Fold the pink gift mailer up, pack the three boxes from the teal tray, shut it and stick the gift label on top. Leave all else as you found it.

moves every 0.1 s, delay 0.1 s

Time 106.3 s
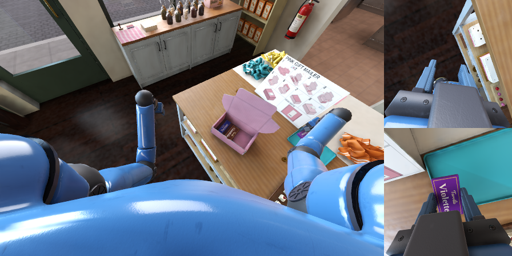C561 R680674338516598508545501411051e608622283 L450661364501594534600500496049e449647275

hold
hold
R500499500
hold
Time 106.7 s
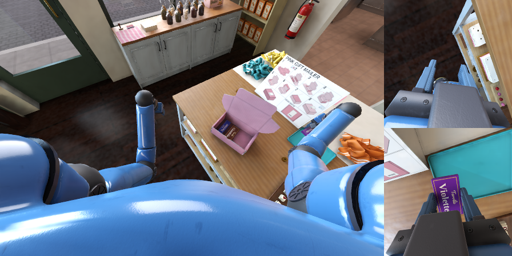C561 R680670338515599508545500411051e608621283 L450661364501594534600500496049e448647275

hold
hold
hold
R481500489501497499500
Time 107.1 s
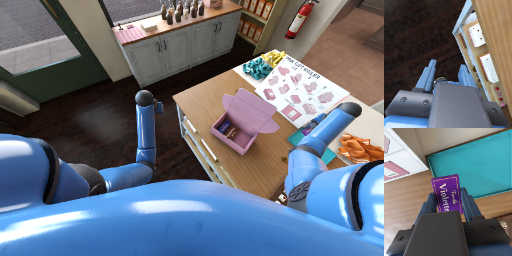C561 R680670338515599508545500411051e609621283 L450661364501594534600500496049e449647275

R461500477501494499500
R450499470501493499500
R446497468502492500500
R444498467502492500500
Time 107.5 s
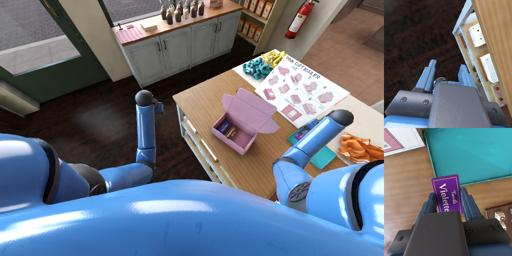C561 R660669326516598513554502416051e592638271 L450661364501594534600500496049e449647275

R444498467501492500500
R444497468501492500500
R444497467501492500500
R442497472501492500500
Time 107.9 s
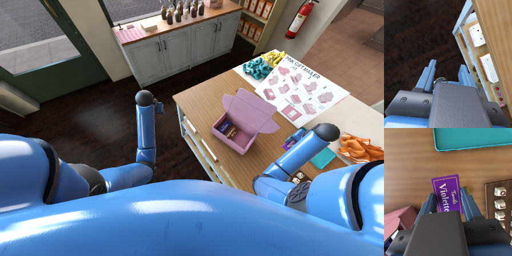C561 R632668310515597517565503424051e572648256 L450661364501594534600501496049e448647275

R439498481501492500500
R439499499501493500500
R442500519501494500500
R446501533501495501500
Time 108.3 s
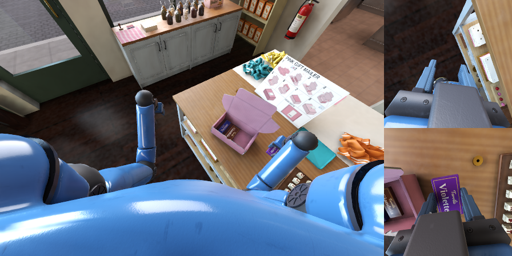C561 R609667311515597520571503430051e559651245 L450661364501594534600500496049e449647276

R449502540502495501500
R453502540502496501500
R458502536501497500500
R466509529500498501500
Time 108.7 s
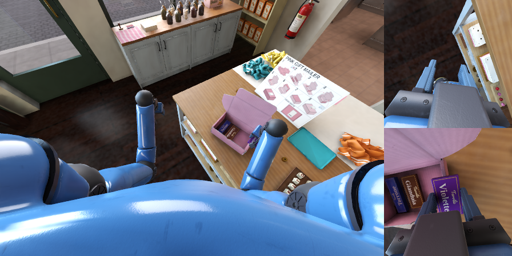C561 R587669329514597522576504435051e558651248 L450661364501594534600501496049e449647275

R476518522498499501500
R486528514495500501500
R495536506494500502500
R500537502495500502500
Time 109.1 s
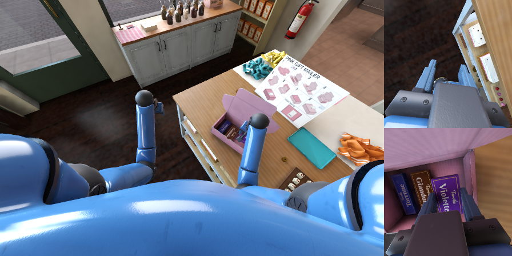C561 R582680334512598516576501435051e558651252 L450661364501594534600500496049e449647275

R501534500
R500527500
R500519500500500500510
R500511500
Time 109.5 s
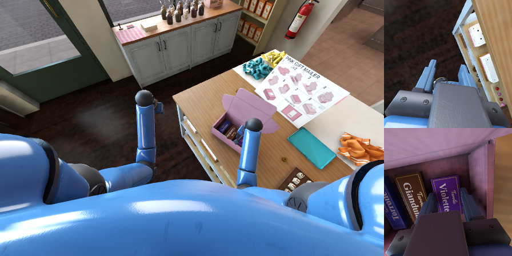C561 R582693334511599513575500434051e558651250 L450661364501594534600500496049e449647275

R500505500
hold
hold
R500490500
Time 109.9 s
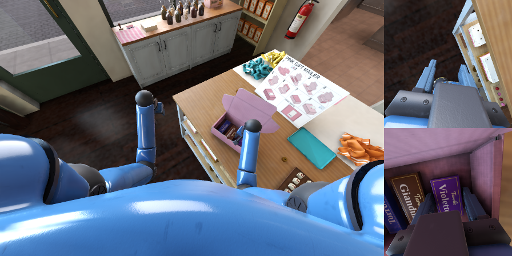C561 R582694334511599513576500434061e558651250 L450661363501594534600500496049e448647275

R499474499
R499464499502500499500
R499462499504500499500
R500463499505500499500
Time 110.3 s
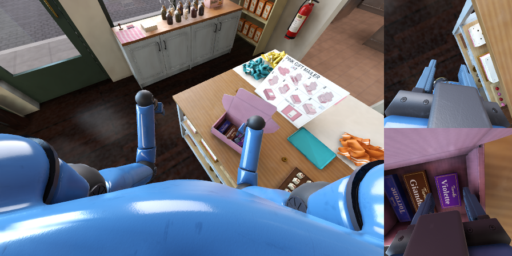C561 R582681334512598516576502435061e558651251 L450661364501594534600500496049e449647275

R500464499506500499500
R499474499505500499500
R499489499
hold
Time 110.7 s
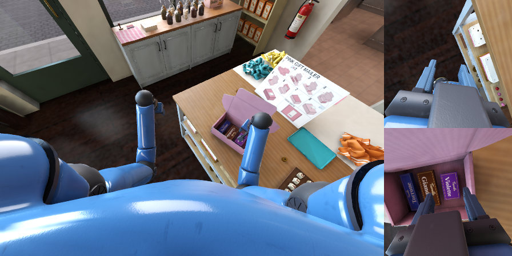C561 R582670334513596523576505435061e558651251 L450661364501594534600500496049e449647275

hold
hold
R497498502501498499479 L498500500502500500492
R481490512508490497500 L485501502511499500500
R463481522515482494500 L472502503521497500500
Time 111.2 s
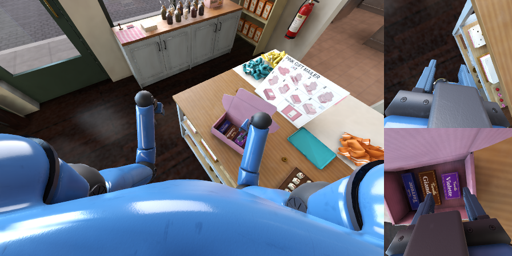C561 R578668336513595528580507440061e557651250 L447661364501591541600501496049e447648271

R454476526518478492500 L466501503525497499500
R452475527519477492500 L465499502526497500500
R453476527520477492500 L465499502527496501500
R453477527519477492500 L466499503527496501500
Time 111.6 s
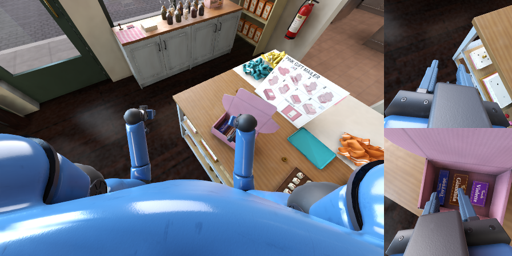C561 R558657348510581558596507473040e556651246 L433662366498569572600501502041e448651251

R452476527519476492500 L466498502526496501500
R454476525518478493500 L468498501524495501500
R471485514511487496500 L479499499515496500500
R490495505504495499500 L492499499506498500500
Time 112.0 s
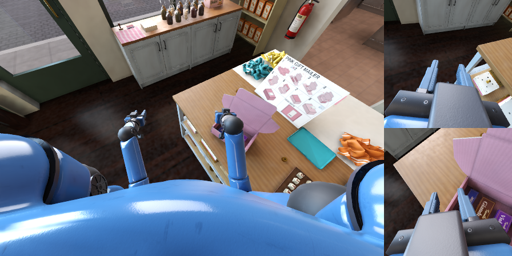C561 R540648357498565576600500502040e555651246 L420661366493544590600500508041e452651240

R500500501
L501500500
hold
hold
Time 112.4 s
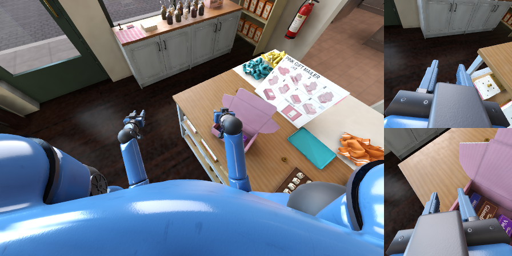C561 R539648358497564576600500504040e555651245 L420661366493542590600500508041e452651239

hold
L499500500
hold
hold
hold
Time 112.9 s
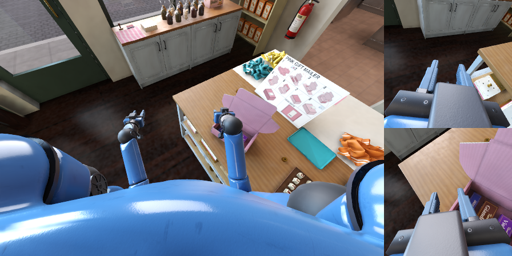C561 R539648358497564576600500504040e555651245 L420661366493542590600500508041e452651239

R500496500e500496499 L500496499e500496500
R500490500e500490499 L500490499e500490500
R500483500e500483499 L500483500e500483500
R500478499e500480500 L500478500e500480501
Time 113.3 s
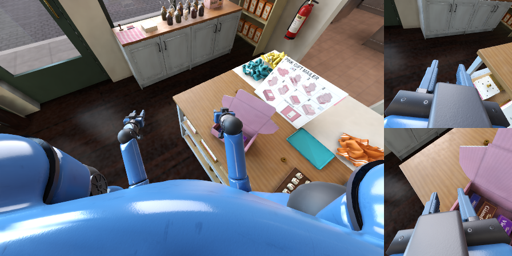C561 R540648358497564576600500504040e555651245 L420661366493542590600500508041e452651239

R500473500e499479503 L500474500e500480501
R500474500e499480503 L500475500e500480501
R500478500e500480500 L500478500e500480500
R500480500e500480499 L500480500e500480500
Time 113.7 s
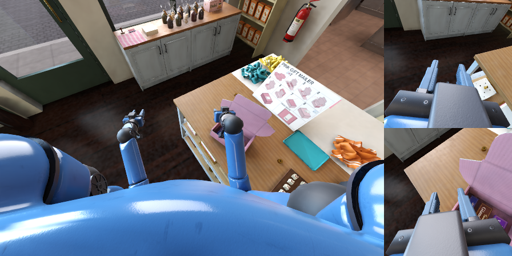C561 R540646358497564576600500504040e555651246 L420659366493542590600500508041e452651239

R500480500e500480499 L500480500e500480500
R500481500e500480499 L500480500e500480500
R500480500e500480499 L500480500e500480500
R500481500e500480499 L500481500e500480500
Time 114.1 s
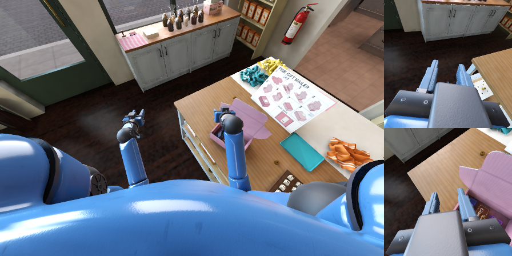C561 R540647358497564576600500504040e555651246 L420659366493542590600500508041e452651239

R500480500e500480499 L500480500e500480500
R500480500e500480499 L500480499e500480500
R500482500e500480498 L500482499e500480499
R500486500e501481496 L500487500e500480499
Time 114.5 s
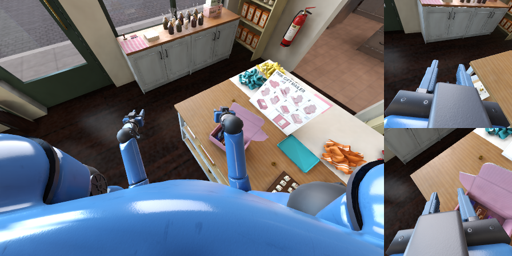C561 R540647358497564577600500504040e555651246 L420660366493542590600500508041e452651239

R500493499e501488496 L500493500e500488499
hold
hold
hold
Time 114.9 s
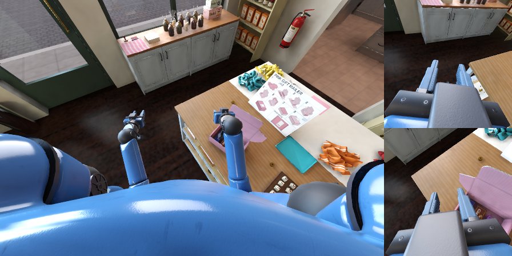C561 R540649357497564576600500504040e555651245 L420661366493542590600500508041e452651239

hold
hold
B500500497
B501502488
B502503477
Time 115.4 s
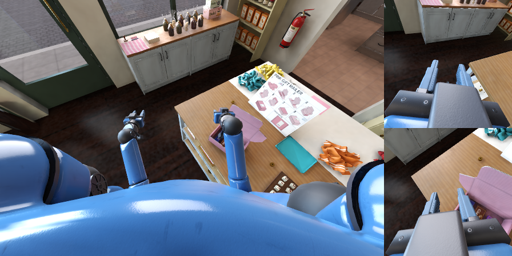C561 R540648358497564576600500504040e555651245 L420661366493542590600500508041e452651240

B503504466
B503505456
B504507447
B505507439
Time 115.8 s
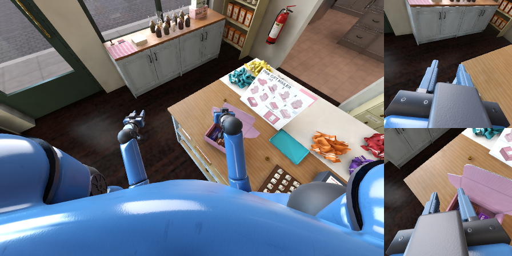C561 R540648357497564576600500504040e555651244 L420661366493542590600500508041e452651240

B505508433
B505508428
B506509425
B507509423
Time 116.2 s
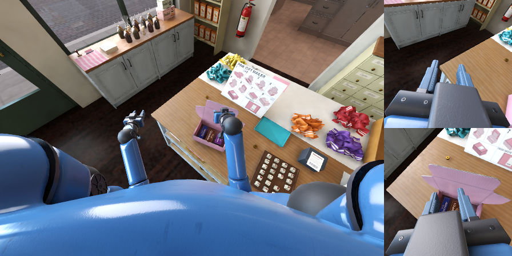C561 R540648358497564576600500504040e555651244 L420661366493542590600500508041e452651241

B506509424
B506508425
B506508428
B505508433
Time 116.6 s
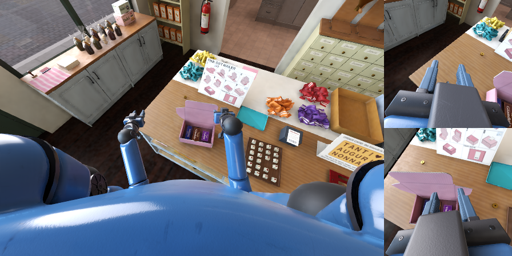C561 R540648357497564576600500504040e555651244 L420661366493542590600500508041e452651241

B504507440
B504506449
B503505457
L500500500 B502504467
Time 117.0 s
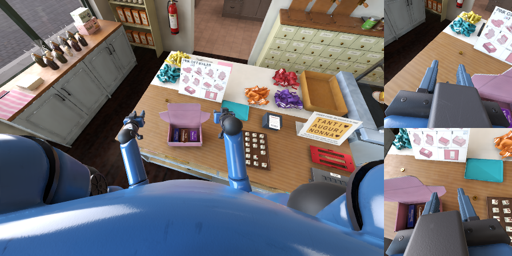C561 R539648358497564576600500504040e555651244 L420661366493542590600500508041e452651240

B502503477
B501502489
hold
hold
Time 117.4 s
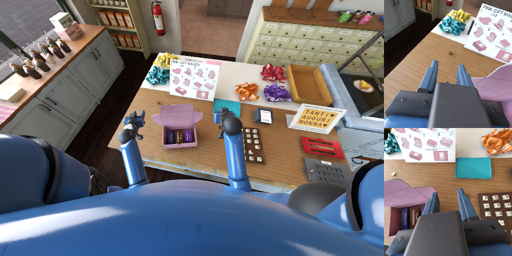C561 R539648357497564576600500504040e555651245 L420661366493542590600500508041e452651239

hold
hold
hold
R499501501499498500500 L501501501499502501500
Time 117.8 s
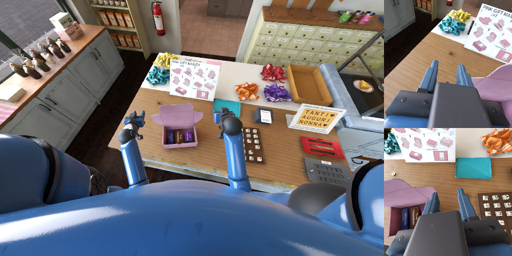C561 R540648358497564576600500504040e555651245 L420661366493542590600500508041e452651239

R494508507496488498500 L504507502495511503500
R490516513493477495500 L507512504491521506500
R488520515492471495500 L508513505491527507500
R488520515493470495500 L508513505492528507500
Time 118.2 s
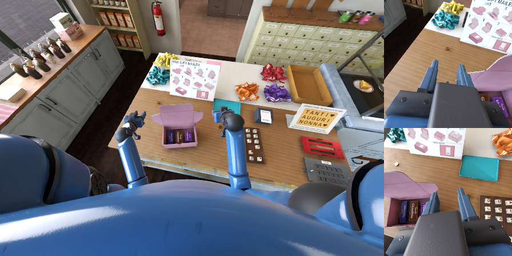C561 R536653362483570569596497527040e555650253 L422665367509550586599506486041e449651247

R489520514494470496500 L507514503493528507500
R490520513495470497500 L507514502493529506500
R490520512497470497500 L506513501493529505500
R490521511497470498500 L505513500494528505500
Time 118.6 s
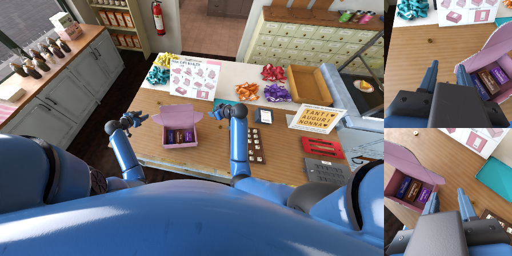C561 R531663367459577549573496568040e556648266 L425671368539561569582511444041e441650261

R491522512497470499500 L505514500494528506500
R492522512498469499500 L505514500493529506500
R493521512499469500500 L504513500493529505500
R494521511500470501500 L503513500493528504500
